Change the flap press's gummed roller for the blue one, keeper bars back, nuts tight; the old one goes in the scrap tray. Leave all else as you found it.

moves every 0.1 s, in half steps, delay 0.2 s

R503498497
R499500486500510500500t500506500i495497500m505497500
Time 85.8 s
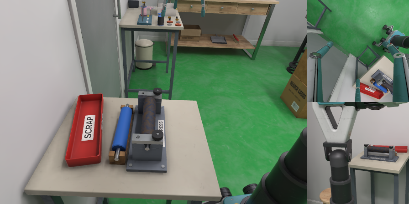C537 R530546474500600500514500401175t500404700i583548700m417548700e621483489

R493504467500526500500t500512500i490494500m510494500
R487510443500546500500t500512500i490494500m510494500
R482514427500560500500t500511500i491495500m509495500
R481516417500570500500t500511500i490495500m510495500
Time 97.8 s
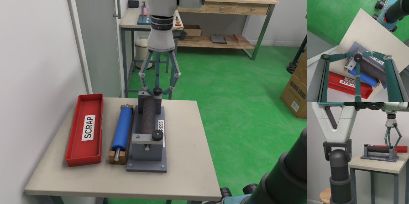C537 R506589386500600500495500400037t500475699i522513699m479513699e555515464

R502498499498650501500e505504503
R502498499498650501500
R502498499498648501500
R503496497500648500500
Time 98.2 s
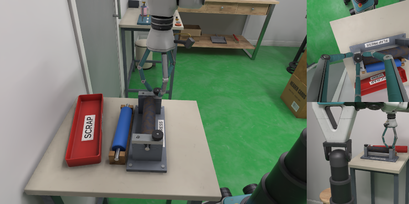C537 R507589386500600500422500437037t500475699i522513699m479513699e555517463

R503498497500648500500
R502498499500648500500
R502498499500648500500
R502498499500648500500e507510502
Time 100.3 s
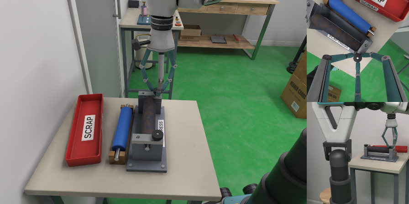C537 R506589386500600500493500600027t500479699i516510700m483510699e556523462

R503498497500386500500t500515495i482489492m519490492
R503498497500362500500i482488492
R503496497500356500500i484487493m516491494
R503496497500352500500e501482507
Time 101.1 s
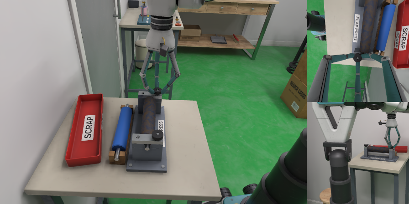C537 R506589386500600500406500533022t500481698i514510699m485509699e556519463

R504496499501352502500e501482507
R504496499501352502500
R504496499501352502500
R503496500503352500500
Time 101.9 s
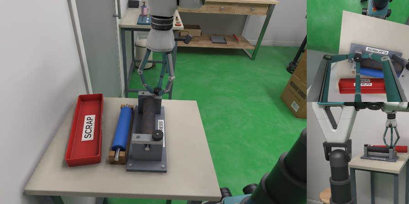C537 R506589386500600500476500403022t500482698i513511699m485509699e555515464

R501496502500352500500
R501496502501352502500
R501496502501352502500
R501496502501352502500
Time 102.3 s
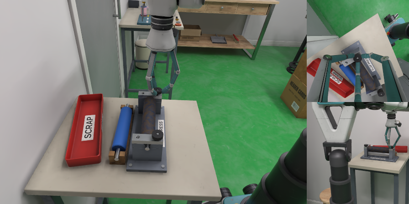C537 R507589386500600499556499417022t500482698i513510699m485509699e555513464

R501496502501352502500e500486503
R500496500501350502500
R500494500501350502500i479479489m524487490
R500494500501352502500
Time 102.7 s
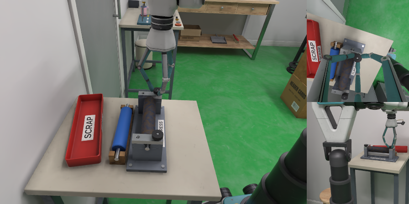C537 R507589386500600500599500486022t500482698i513510699m485508699e555512464

R500496500501378502500t500515495i483481491m520489492
R502496499501422502500t500517494i480480490m523488491
Rt500519494i479480489m524487490
R500496497500488500500
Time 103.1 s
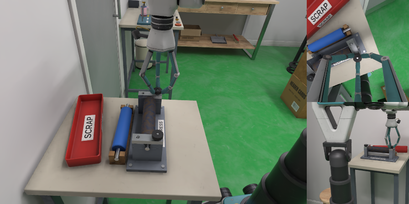C537 R507589386500600500578500562022t500481698i513509699m485509699e554510464

Rm523487490
hold
hold
R500496497500504500500t500514495i484485492m517490493
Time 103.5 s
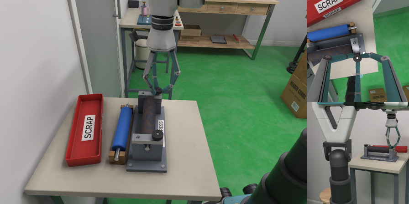C537 R507589386500600500567500574022t500481698i514509699m486508698e554510464

R500496497500508500500t500505499i494495498m506497498
R500496497500510500500t500499500i501500500m499500500
R502496499500518500500t500499500i501500500m499500500
R502496499500554500500t500498500i501500500m499500500
R502496499500596500500t500498500i502501500m499500500e504498505
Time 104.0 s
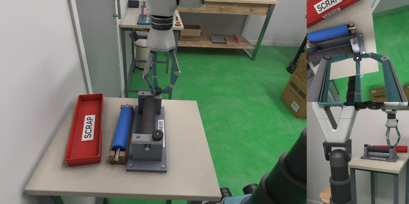C537 R507589386500600500569500572024t500480698i515510699m484510699e554510464

R503498497500628500500t500497500i502501500m498500500
R503498497500642500500
R503498497500646500500t500499500
R503498497500648500500i503502500m498501500
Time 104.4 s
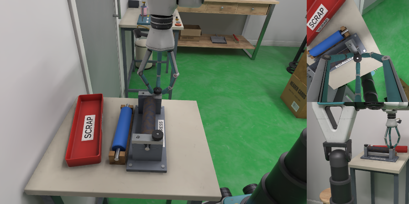C537 R506589386500600500593500537029t500477698i517511699m482511699e554510464

R502498499500648500500i504502500m498502500
R502498499500648500500t500500501i503501500m498501500
R502498499500648500500t500499501i502500500m498501500e504504502
R503496497500650500500
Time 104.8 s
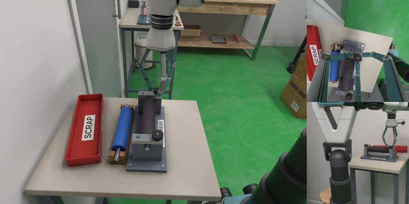C537 R506589386500600500590500457034t500476698i520513699m480512699e555512464

R503498497500650500500t500499500
R503498497500648500500
R503498497500648500500
R502496499500648500500
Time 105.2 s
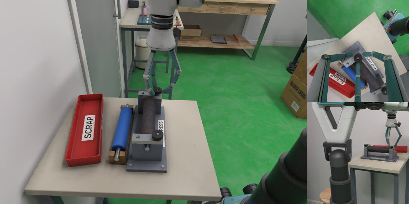C537 R506589386500600500528500404037t500475699i522513699m478513699e555514464

R503498497500648500500e504506502
R502498499500648500500
R503498497500648500500
R502498499500648500500
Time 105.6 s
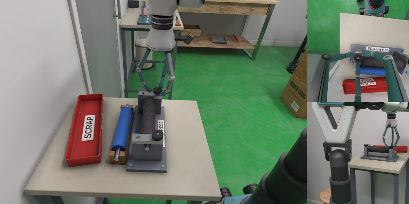C537 R506589386500600500448500415037t500475699i522513699m478513699e555516464

R503498497498648501500
R502498499498648501500
R503498497498648501500e508508504
R502496499500648500500
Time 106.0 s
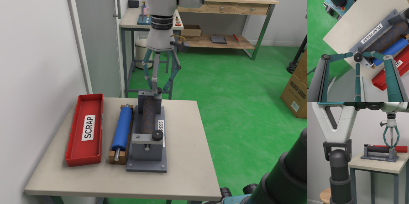C537 R506589386500600500402500481037t500475699i522513699m478513699e555518463

R502496499500648500500
R502498499500648500500
R503498497500648500500e505508503
R503498497498642501500
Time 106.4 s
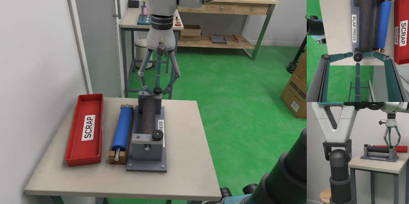C537 R506589386500600500420500560037t500475699i522513699m478513699e556520463

R503498497500602500500
R503498497500558500500
hold
hold
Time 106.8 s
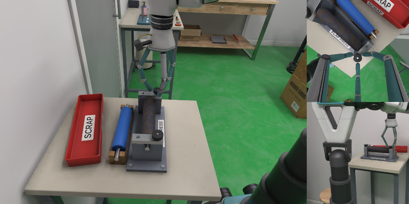C537 R506589386500600500486500599037t500475699i522513699m478513699e556521463

hold
hold
R502496499500496500500t500505500i496498500m504498500
R502496499500492500500
R502498499500490500500t500505500i496498500m504498500
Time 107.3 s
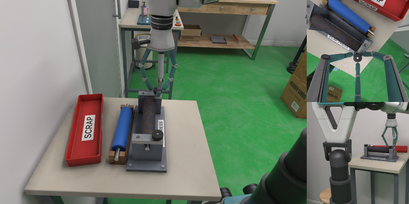C537 R506589386500600500495500600037t500475699i522513699m478513699e556522462

R503498497500490500500t500505500i496498500m504498500
R503498497500490500500t500500501i496498500m504498500
R504498499500482500500t500499500i496498500m504498500
R503498500500446500500t500505498i495496498m505497498
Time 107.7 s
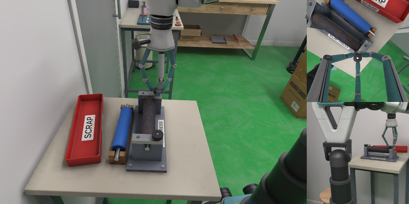C537 R506589386500600500491500600027t500480700i517510699m483510699e556521463

R503498497500404500500t500514495i485491494m514492494
R503498497501372502500t500521493i476485490m523487490
R503496497501358502500t500522493i475484489m524486490
R503496500500354500500i476483489m524486490e502482509
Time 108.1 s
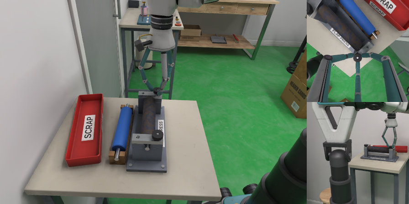C537 R506589386500600500466500594024t500481699i515510699m485509699e556521463

R503496500500352500500t500520493
R503496500500352500500
R502496499500352500500
R502496499501352502500
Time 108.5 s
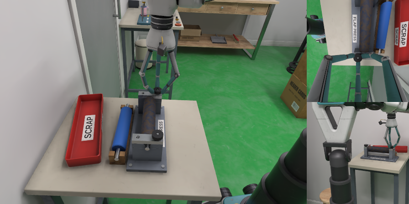C537 R506589386500600500409500541022t500482699i514511699m486509699e556519463

R502496499501352502500e501486504
R504496499501352502500
R503496500500352500500
R503496500502350499500
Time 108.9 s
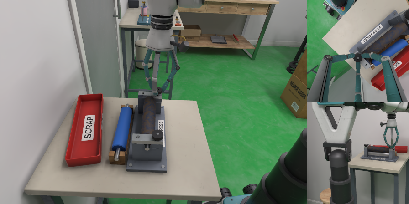C537 R506589386500600500408500460022t500482699i514511699m486509699e556517464

R503496500503350500500e498484504
R503496500501352502500
R503496500501352502500i476481488m524484489
R503496500500352500500
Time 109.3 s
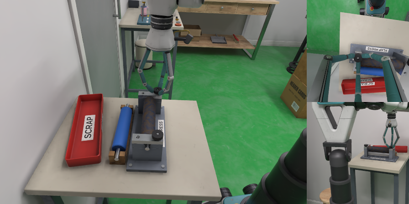C537 R506589386500600500469500405022t500483699i514511699m486510699e555515464

R503496500501352502500
R503496500501352502500
R503496500501352502500e500484503
R503496500503352500500
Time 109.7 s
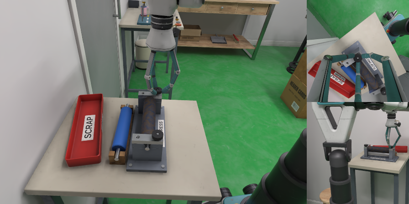C537 R506589386500600499549500413022t500482699i514511699m485509699e555514464

R502496499503352500500i478481489m524486489
R502496499501352502500
R502496499500352500500
R501496502500352500500
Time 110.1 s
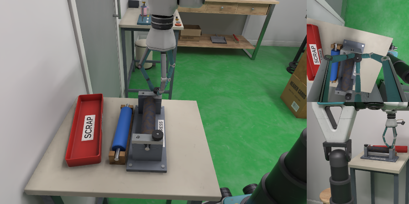C537 R507589386500600500598500478022t500482699i514510699m485509699e554512464

R500496500500358500500e501486504
R502496499501398502500
R502496499501442502500
hold
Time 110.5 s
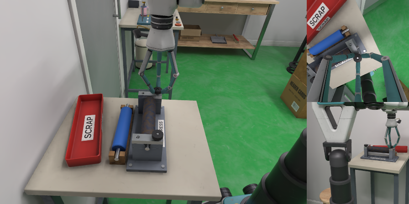C537 R507589386500600500582500557022t500482699i514510699m486509699e554511464

hold
R502496499500500500500
hold
R502496499500502500500t500510497i488491495m513493495
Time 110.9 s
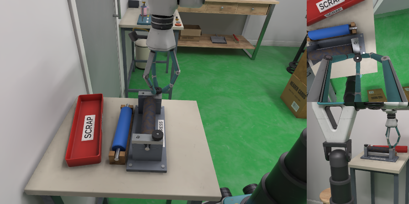C537 R507589386500600500565500576022t500482699i514510699m486509699e554510464

R502496499500506500500t500499500i500500501m500500501
R502496499500508500500i501500500m499500500
R502496499500510500500t500499500i501501500m499501500
R502498499500534500500t500498500i501501499m499501499
R502498499500574500500t500498500i502501500m499501500
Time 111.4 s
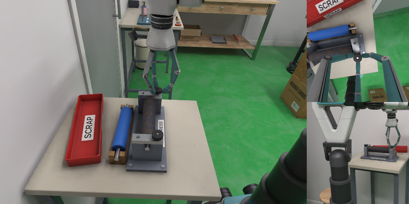C537 R506588386500600500567500574026t500480699i516511700m483510700e554509464

R503498497500614500500t500496500i503502500m497501500
R503498497500638500500t500498500m497501500
R503498497500646500500i502501500
R503498497500648500500i502500500m498500500e505506503
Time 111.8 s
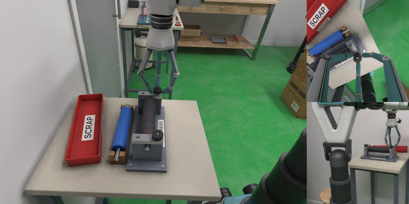C537 R506588386500600500592500540032t500477699i518513699m481512699e554510464

R503496497500648500500t500499500i502500500
R503498497500648500500i502500500m499500500
R503498497500648500500
R502498499500648500500i501500500
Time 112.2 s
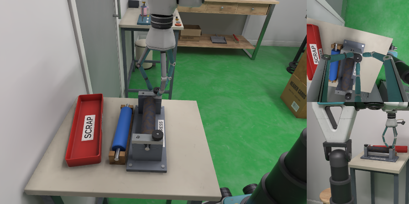C537 R506588386500600500591500459035t500476699i520513699m479512699e554512464

R502498499500648500500m499500500e505506503
R502498499500648500500
R502496499500648500500t500499500
R503496497500648500500
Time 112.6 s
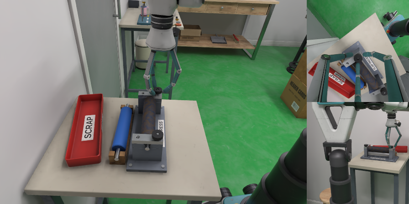C537 R506588386500600500531500405037t500475699i521513699m478512699e555514464

R503498497500648500500
R503498497500648500500e505506503
R503498497500648500500
R502498499500648500500
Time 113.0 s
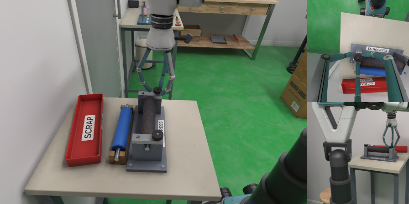C537 R506588386500600500450500413038t500474699i521513699m478512699e555515464

R503498497500648500500
R502498499498648501500
R502498499498648501500e508508504
R502498499498648501500
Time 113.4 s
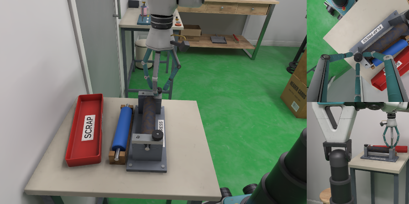C537 R506588386500600500402500479038t500474699i521513699m478512699e555517463

R503496497500648500500
R503496497500648500500
R503496497500650500500
R502498499500650500500e505508503
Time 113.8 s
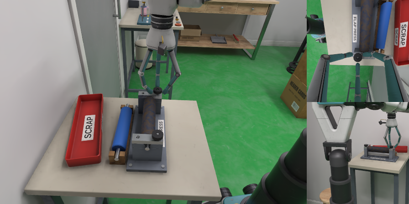C537 R506588386500600500419500558038t500474699i521513699m478512699e556519463

R502498499500624500500
R503498497500578500500
R503498497500536500500
hold
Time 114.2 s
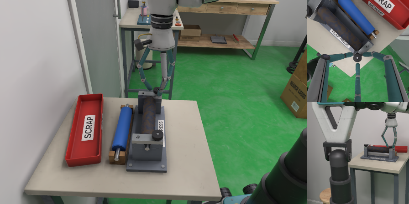C537 R506588386500600500483500599038t500474699i521513699m478512699e556521463

hold
hold
R502498499500496500500t500502500i498498500m502499500
R503498497500492500500t500504500i496497500m504498500
R503498497500490500500
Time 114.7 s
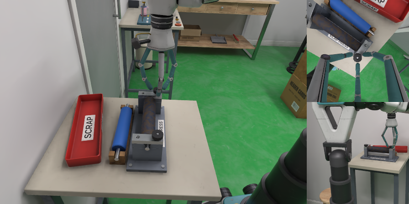C537 R506588386500600500492500600038t500474699i521513699m478512699e556521463

R503498497500490500500t500504500i496498500m504498500
R502498499500490500500t500504500i496498500m504498500
R502498499500482500500i496498500m504498500
R502496499500446500500t500499500i501500500m504498500
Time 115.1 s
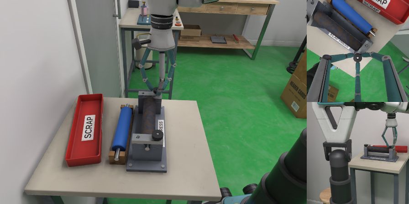C537 R506588386500600500487500599028t500479699i517510699m483510699e556521463

R503496497501404502500t500506498i492494497m508495497
R503498497501372502500t500515495i482488493m518491493
R502498499501358502500i482489493
R502496499500354500500e501482507
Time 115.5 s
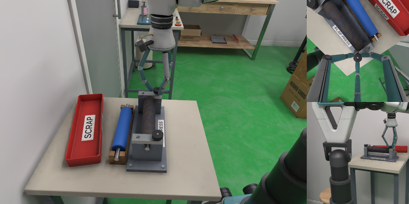C537 R506588386500600500455500590025t500480699i516510699m484508699e556521463

R503496500500352500500m518492493
R503496500500352500500
R503496500500352500500i483489493
R502496499501352502500
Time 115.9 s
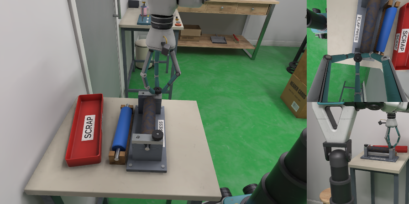C537 R506588386500600500404500529023t500481698i515509699m484508699e556519463

R502496499501352502500t500514496i481488493m519492493e501486504
R502496499501352502500t500516495i479486491m521490491
R502496499500352500500t500513496i483488493m518492493
R502496499500352500500t500513496i481487492m519491493
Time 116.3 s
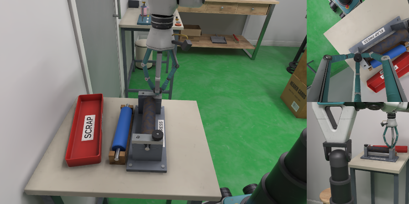C537 R506588386500600500414500448023t500482698i516510699m485508699e556517464

R502496499500352500500t500512496i482489493m518492493e499482506
R502496499501350502500
R502496499501350502500
R503496497501352502500
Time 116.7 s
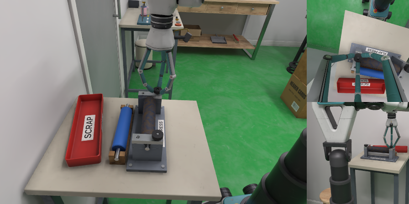C537 R506588386500600499481499402023t500482698i516509699m485509699e555515464

R503496497501352502500
R503496497501352502500
R504496499501352502500
R503496500501352502500e501484504
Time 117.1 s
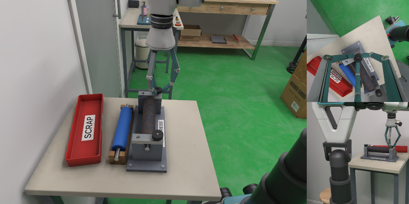C537 R506588386500600500560500420023t500482698i516510699m485509699e555513464

R503496500501352502500
R502496499501352502500
R503496497500352500500t500513496i482488492m521491492
R502496499500352500500t500515496i480487492m523489491
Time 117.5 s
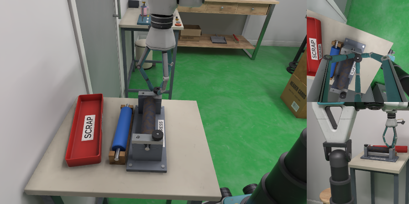C537 R506588386500600500600500491023t500482698i515509699m484509699e554511464

R503496500500358500500t500512497i484489494m519492493
R504496499501398502500
R504496499501442502500
Rt500515495i481489492m522490491
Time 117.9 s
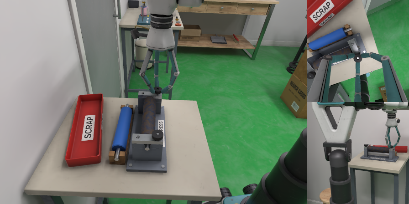C537 R506588386500600500575500566023t500482699i515509699m484509699e554510464

Rt500517494i478488490m524489490
Rt500519493i475486489m526488489
hold
R503496500500502500500t500509497i488493495m514494495
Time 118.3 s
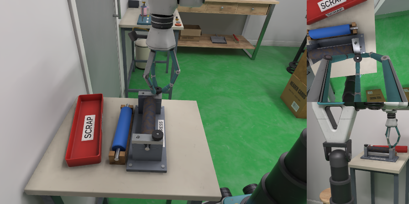C537 R506588386500600500563500578022t500482698i515508699m484508699e554510464

R503496500500506500500t500499500i500500501m500499500
R503496500500510500500t500499500i501501500m499500500
R502496499500510500500t500499500i501501500m499501500
R502498499500534500500t500499500i502501500m499501500e503494503
R503498497500574500500t500498500i502502500m498502500
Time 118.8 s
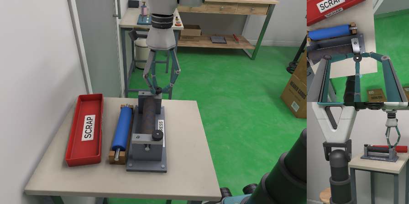C537 R506588386500600500566500576026t500479699i517509699m482509699e554510464

R503498497500614500500t500497500i503502500m498502500
R503498497500638500500t500498500i503502500m497502500
R503498497500646500500t500498500i503502500
R503498497500648500500t500499501
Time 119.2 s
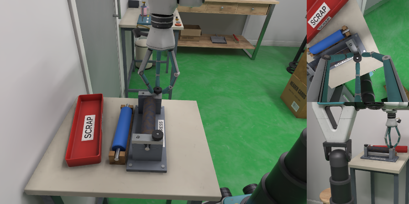C537 R506588386500600500591500542032t500477699i519511699m480511699e554510464

R500496497500648500500t500499501m499501500e504506502
R502498499500648500500
R502498499500648500500
R503498497500648500500
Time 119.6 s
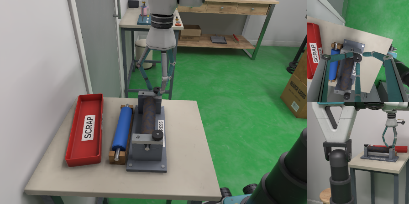C537 R506588386500600500592500461037t500475700i522513699m478512699e554512464

R503496497500648500500e505508503
R503498497500648500500
R500496497500648500500
R503498497500648500500
